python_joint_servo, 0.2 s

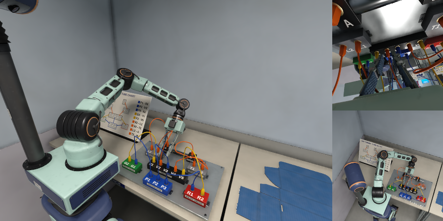R joints -20 71 -64 95 32 87 124, 327 -190 93, -70 0 -71, 1 -100 0, 28. Torso joints 410. Base. Camera -262 -520 617, 80 45 -39, 49 -87 2
arm.servo_j([-0.352, 1.248, -1.125, 1.658, 0.553, 1.513, 2.163])
arm.gripper.move(0.028)
torso.move(0.410)
base.move(0.000, 0.000, 0.000)

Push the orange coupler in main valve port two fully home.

arm.servo_j([-0.327, 1.209, -1.155, 1.521, 0.508, 1.648, 2.198])
